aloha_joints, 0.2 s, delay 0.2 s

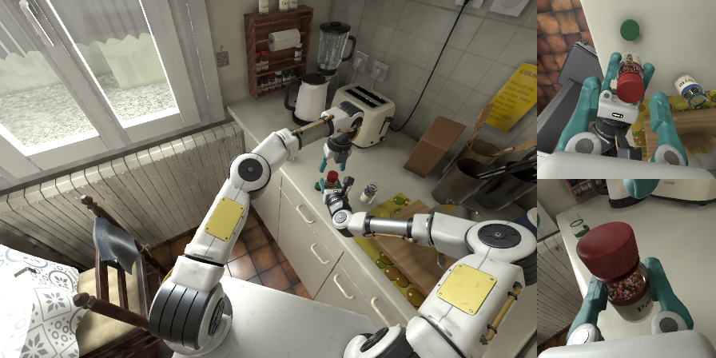R joints 43 70 56 120 -13 -54 130, 567 -62 81, 93 29 -21, 29 -96 0, 37. L joints 0 71 77 46 112 -94 -114, 563 -54 163, 0 0 -100, 35 -94 0, 54. Torso joints 705. Camera 18 18 694, 63 17 -76, 26 -97 0
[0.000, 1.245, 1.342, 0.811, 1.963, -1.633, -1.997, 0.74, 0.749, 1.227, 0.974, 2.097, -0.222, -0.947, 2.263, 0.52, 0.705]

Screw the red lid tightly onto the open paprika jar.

[0.101, 1.157, 1.315, 0.817, 2.042, -1.675, -1.216, 0.74, 0.609, 1.302, 0.979, 1.732, -0.182, -0.742, 2.255, 0.40, 0.705]
